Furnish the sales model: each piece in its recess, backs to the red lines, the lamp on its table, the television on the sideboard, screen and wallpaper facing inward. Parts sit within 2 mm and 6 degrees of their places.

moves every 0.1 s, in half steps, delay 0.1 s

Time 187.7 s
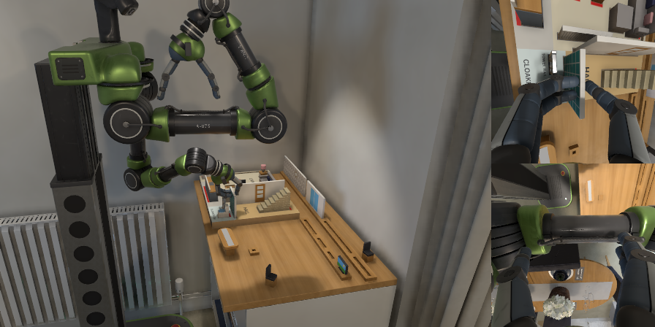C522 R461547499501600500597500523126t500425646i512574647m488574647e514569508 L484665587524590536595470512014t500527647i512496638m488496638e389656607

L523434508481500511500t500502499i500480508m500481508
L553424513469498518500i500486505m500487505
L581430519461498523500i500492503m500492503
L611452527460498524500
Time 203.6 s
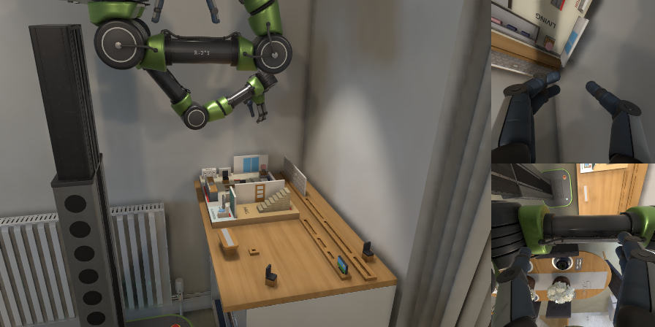C522 R462499499500600500597500523126t500425646i512574647m488574647e514521508 L513610677512593534435482574038t500528645i512473647m488473647e442595618

L516500460487456391500
L515502469472448386500
L514504475459442387500
L513502480446436396500
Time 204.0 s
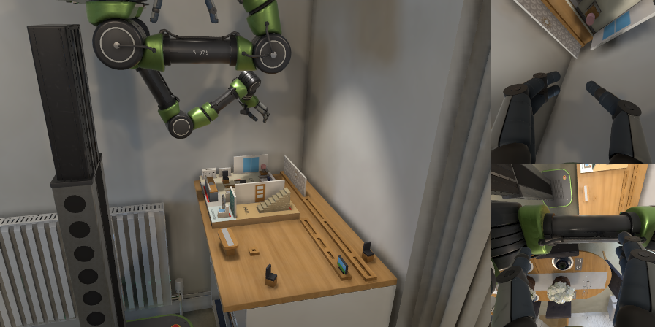C522 R461499499501600500597499523126t500425646i512574647m488574647e514521508 L517610671558574535422537551038t500528645i512473647m488473647e427603614

L512502482435432405500
L514500483425426417500
L513498484416424428500
L514498485409420443500
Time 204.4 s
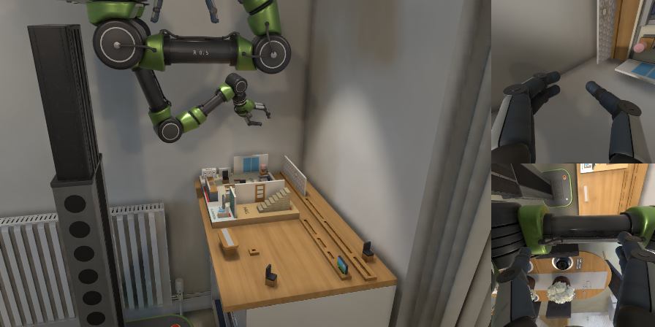C522 R461499499501600500597500523126t500425646i512574647m488574647e514521508 L520610668576553538444583496038t500528645i512473647m488473647e419606613

L516496487403420455500
L519496489397422471500
L522496488391424484500
L524496489389428502500
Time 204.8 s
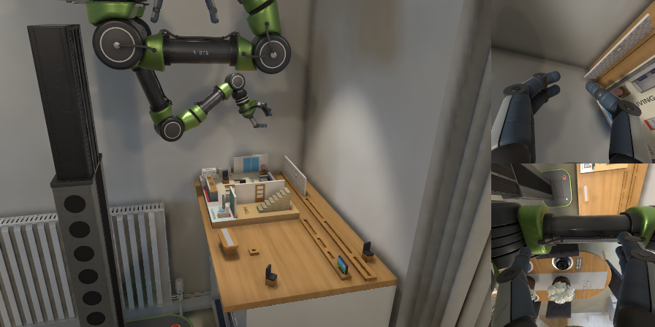C522 R461499499501600500597499523126t500425646i512574647m488574647e514521508 L523610666569561540480569430038t500528645i512473647m488473647e422604618

L528496490388430515500
L533500490392436534500
L539508492399442549500
L545524493415454561500
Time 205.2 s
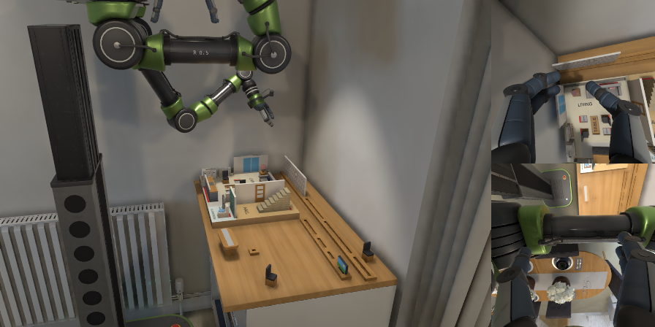C522 R461499499501600500597499523126t500425646i512574647m488574647e514521508 L529611664545588515509512401038t500528645i512473647m488473647e437595629

L547540495431462565500
L545556496450458558500
L545568496464444544500
L544578498478422526500
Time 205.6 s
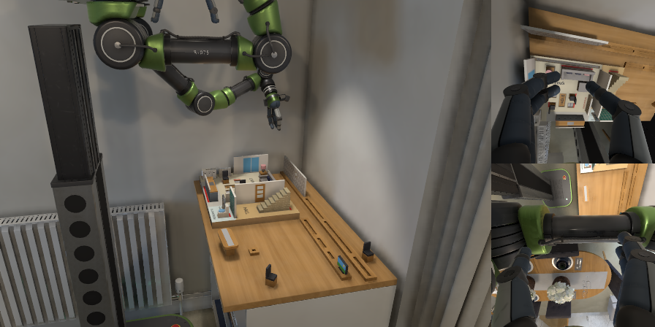C522 R462499500501600500597500523126t500425646i512574647m488574647e514521508 L537620663511599488536485408038t500528645i512473647m488473647e452581639

L545582501489402510500
L546584503496390499500
L545584508499384494500
L547584512499384490500
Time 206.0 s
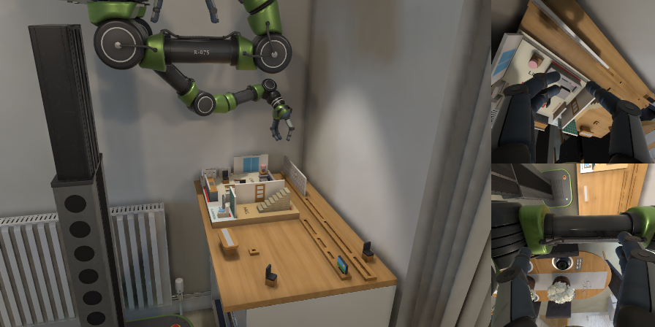C522 R461499499501600500597499523126t500425646i512574647m488574647e514521508 L545634664513599489582483446038t500528645i512473647m488473647e449585634

L549582513500386488500
L547576516502396489500
L542566516505412489500
L532550514504434491500
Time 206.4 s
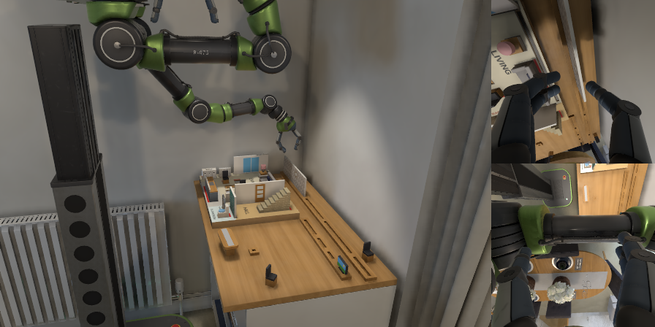C522 R461499499501600500597500523126t500425646i512574647m488574647e514521508 L554647667521598499598479504038t500528645i512473647m488473647e447589628

L520534510505456492500
L508518505504476493500
hold
hold
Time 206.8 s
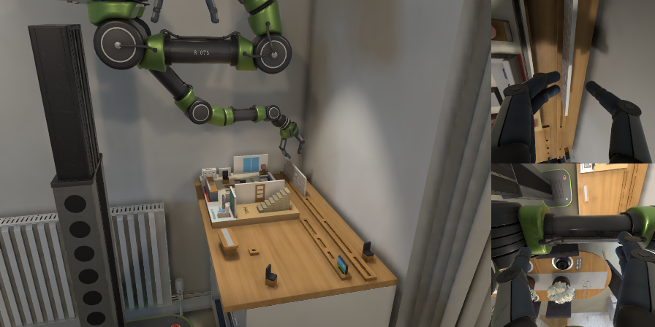C522 R461499499501600500597500523126t500425646i512574647m488574647e514521508 L557652668524597505594475523038t500528645i512473647m488473647e448589626

hold
L498498499
hold
R498508499e499514502 L498506499e508502503
R497524498e499530502 L498522499e506518502
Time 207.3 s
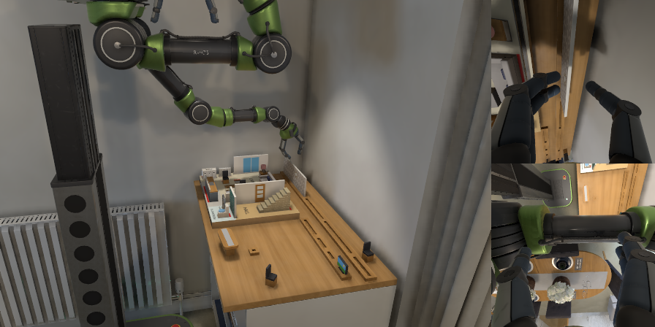C522 R461499499501600500597500523126t500425646i512574647m488574647e514521508 L557652668524597505594475523038t500528645i512473647m488473647e448590626

R497542498e499548502 L497540501e506534502
R497550498e500556500 L497550501e506546502
R498546499e499552502 L498546499e506548502
R497532501 L498532499e504534501
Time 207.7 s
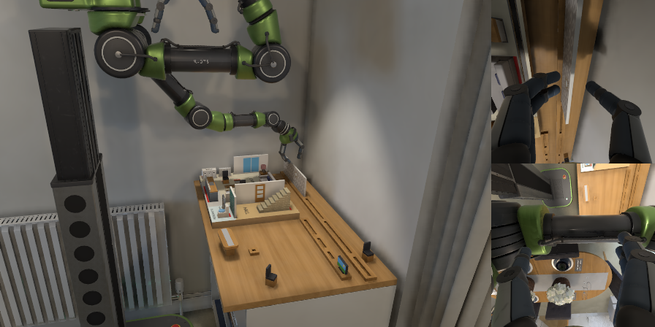C522 R461507499500600500597500523126t500425646i512574647m488574647e514529508 L557660668524597506594475523038t500528645i512473647m488473647e448597626

R496516499
hold
hold
R497500498
